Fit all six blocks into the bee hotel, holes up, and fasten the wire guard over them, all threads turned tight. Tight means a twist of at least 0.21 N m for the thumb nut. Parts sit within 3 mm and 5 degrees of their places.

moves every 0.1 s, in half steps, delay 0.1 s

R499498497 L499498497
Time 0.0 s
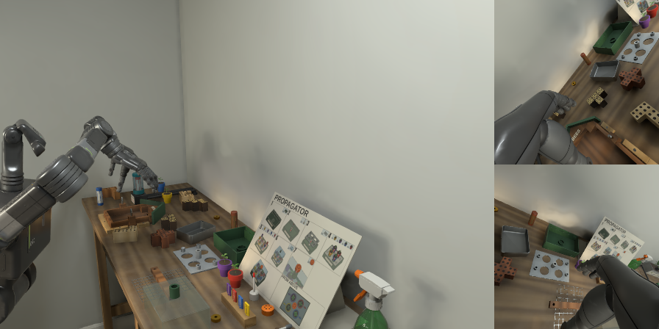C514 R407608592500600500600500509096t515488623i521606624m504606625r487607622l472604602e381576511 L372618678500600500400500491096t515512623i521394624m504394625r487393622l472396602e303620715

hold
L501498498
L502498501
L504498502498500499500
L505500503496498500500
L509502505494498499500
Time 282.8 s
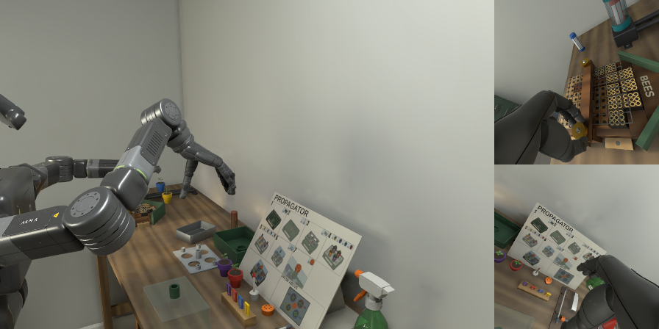C514 R474584505500600500593500537096t515488623i521606624m504606625r487607622l472604602e434572428 L375658676500600500571500429020t515471624i524437625m506436625r490460563l479461557e315599638

L496498498498620499500t501485496i499507498m500508497r500500497
L498498499500622500500t500483495i498508498m500508497r500500497l500500498
L499498497501622498500t500481494m500508497r500499497l500500498
L499498497499622497500l500500498
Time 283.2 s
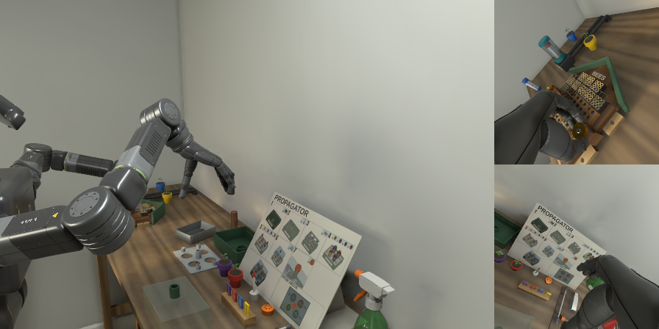C514 R474584505500600500593500537096t515488623i521606624m504606625r487607622l472604602e434572428 L375658676499600500497500400019t516471624i524437625m506437625r490460560l479461554e298586633

L496498498498606499500i499508497r500499498l500499498
L498498499498584499500t499483495i499509497r500499498
L498498499500570500500
L498498499499564497500
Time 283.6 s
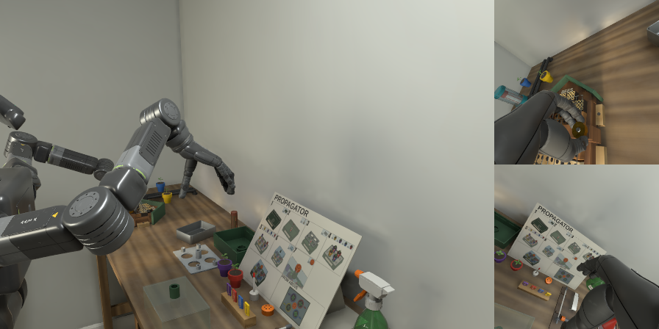C514 R474583505500600500593500537096t515488623i521606624m504606625r487607622l472604602e434572428 L375658676499600499436499423019t516470624i524437625m506437625r490458557l479460552e292578629

L498498499499560497500m500510496r499499499l500499499
L498498499500558500500
L498498499500560500500
L498498499500560500500
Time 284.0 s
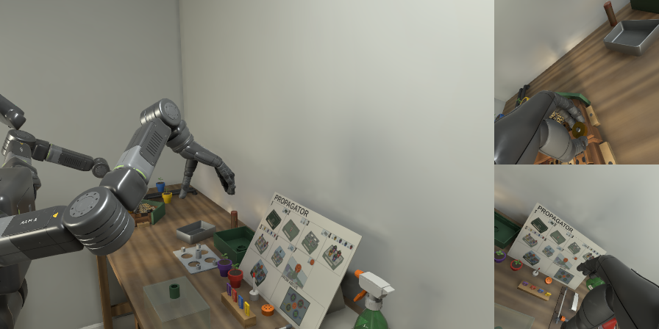C514 R474584505500600500593500537096t515488623i521606624m504606625r487607622l472604602e434572428 L375658676500600500413500451019t515470624i524437625m506437625r490458556l478459551e291579629

L498498499498568499500
L500498500498580499500
L500496500498592499500
L501496498500606500500
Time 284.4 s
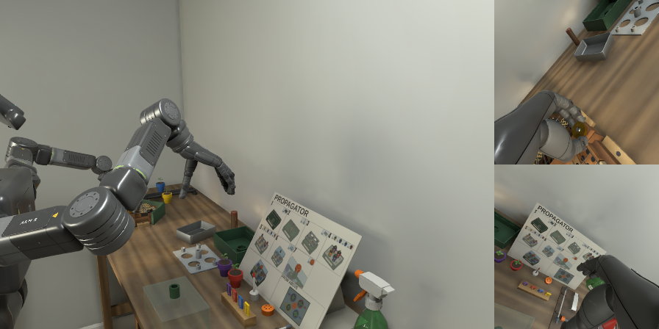C514 R474584505500600500593500537096t515488623i521606624m504606625r487607622l472604602e434572428 L374658676500600500400500501018t515470624i524437625m506437625r490458556l478459551e295588632

L501496498500606500500t499488497i498507498m500507498
L501496498498576499500t500497499i500502499m500502499
L499496497497526501500t500501500i500499500m500499500
L499496497499462502500i500499500m500498500
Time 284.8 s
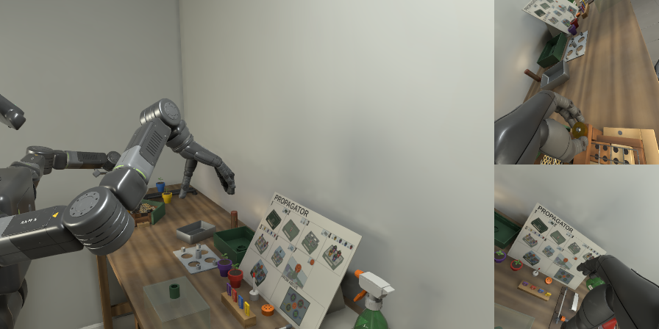C514 R474584506500600500593500537096t515488623i521606624m504606625r487607622l472604602e434572428 L375658676501600500417500556020t516471624i525436625m506436625r490458556l478459551e307595636

L497496496499414502500t499501500i500498500m500498500
L497496496500394500500t499502500i500498500m500498500
L497498496500400500500t500506500i500494500m500494500r500501502l500501501
L499498497500410500500t500506500i499494500m500494500r500501504l500501503
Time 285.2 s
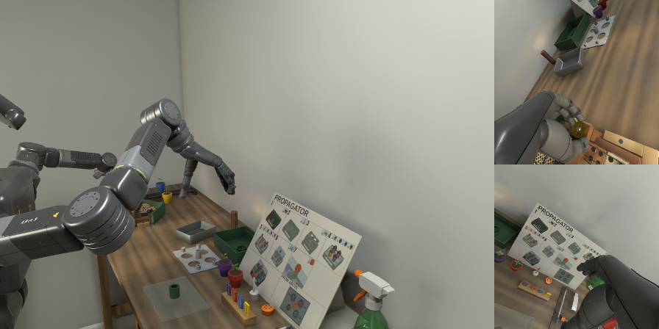C514 R474583505500600500593500537096t515488623i521606624m504606625r487607622l472604602e434572428 L374658676499600500401499515024t515473624i525433625m506434625r490458556l478459551e297589633

L501498498501426498500i499496500
L503496499501438498500r500501506l501501505
L503496499500442500500l501501504
L501496498500444500500r500501505l500500503
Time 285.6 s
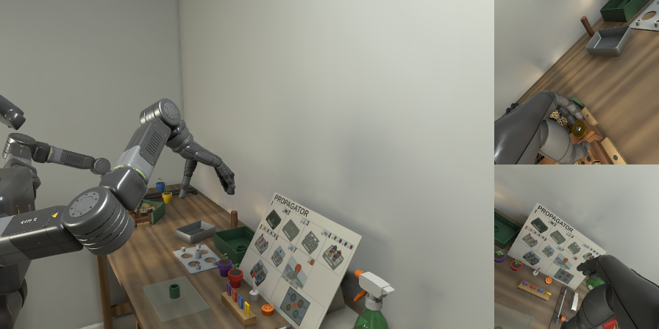C514 R474584505500600500593500537096t515488623i521606624m504606625r487607622l472604602e434572428 L374658676500600500407500464035t515478624i524428625m506428626r490459561l478460555e291580629

L502498496500444500500r500500502l500500502
L502498496500442500500r500500502e502498501
L501498498500440500500l501500501e495524504
L502496501501440498500l501500501e496538507
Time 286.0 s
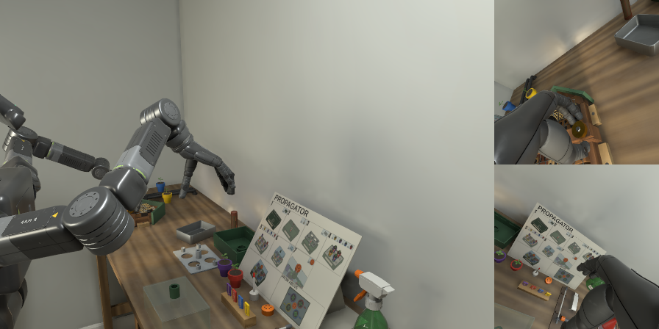C514 R474583505500600500593500537096t515488623i521606624m504606625r487607622l472604602e434572428 L374658676499600499426499432036t515479624i524428625m506428626r490460565l478461558e293575629

L500498500500424500500
L500496500502400501500
L501496498502380501500
L503496499502374501500
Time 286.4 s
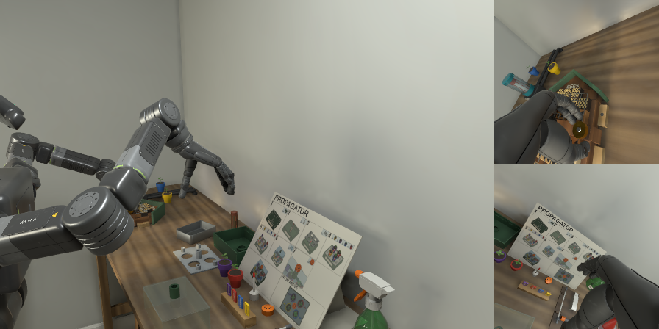C514 R473583505500600500593500537096t515488623i521606624m504606625r487607622l472604602e434572428 L374658676500600500478500402036t515479624i524428625m506427626r490460566l479461559e298585633

L501498498500374500500
L501498498499376502500t500499500i500501500m501502500
L500500496499374502500t500495500i500505500m501505500
L500500496499376502500m500505500e600558508
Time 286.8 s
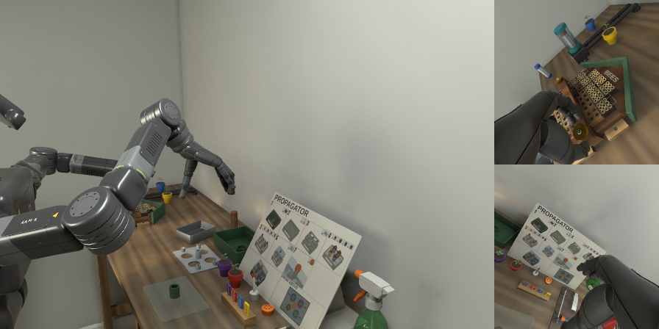C514 R474584505500600500593500537096t515488623i521606624m504606625r487607622l472604602e434572428 L375658676501600500549500413036t515479624i524428625m506428626r490460566l479461559e310597637

L500500496499412502500t500495500i500505500m500506500
L499496497499462502500t500496500i500505500m500506500
L497498496499526502500t500496500i500505500m500506500
L497498496500578500500t500501500i500505500m500500499
